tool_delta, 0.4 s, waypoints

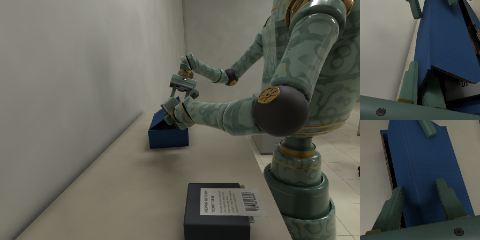R -26 210 896, -31 76 -57, -93 -35 4, 46. L -63 228 794, -38 27 88, 54 84 -3, 8. Base. Camera 349, -2 30 95, 100 7 0

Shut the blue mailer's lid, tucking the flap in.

R486490519497499498505 L499518502511501519492 B500500500
